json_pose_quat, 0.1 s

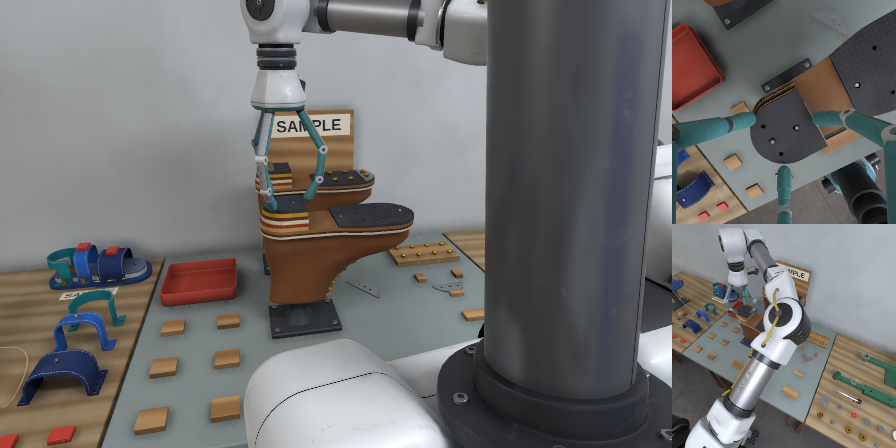R 624 -30 254, 0 1 -100, -93 -37 0, 67, tips 0 -40 199, 35 20 200, -35 20 199. Base. Camera -55 122 485, 87 -32 -38, -34 -94 0
{"arm": {"position": [0.624, -0.030, 0.254], "rotation": [0.001, -0.829, 0.560, 0.003], "gripper": 0.067, "thumb": [0.000, -0.040, 0.199], "index": [0.035, 0.020, 0.200], "middle": [-0.035, 0.020, 0.199]}, "base": [0.000, 0.000, 0.000]}

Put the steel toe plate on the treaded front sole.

{"arm": {"position": [0.628, -0.039, 0.269], "rotation": [0.005, -0.821, 0.571, 0.006], "gripper": 0.059, "thumb": [0.000, -0.035, 0.199], "index": [0.030, 0.017, 0.200], "middle": [-0.031, 0.018, 0.199]}}
